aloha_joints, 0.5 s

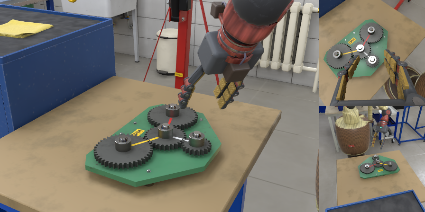R joints -60 -29 87 86 -52 48 -52, 367 258 162, 52 -27 -81, -48 -88 -1, 70. Torso joints 265. Camera -48 838 480, 61 -66 -43, -73 -68 0
[-1.047, -0.513, 1.521, 1.493, -0.901, 0.843, -0.903, 0.53, 0.265]

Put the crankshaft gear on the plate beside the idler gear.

[-1.127, -0.550, 1.417, 1.545, -0.805, 0.952, -0.949, 0.80, 0.265]
